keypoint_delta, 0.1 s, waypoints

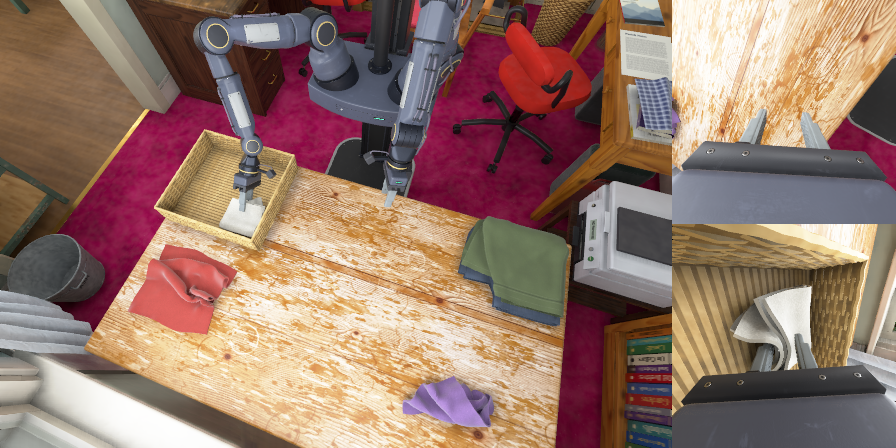R -364 1028 539, -23 71 -67, -22 -70 -67, 30. L 121 893 494, -16 94 -30, -4 29 95, 49. Base. Camera 1837, -4 91 41, 100 4 0

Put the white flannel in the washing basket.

R500501503500498498500498498 L500500500501498496501501504 B500500500
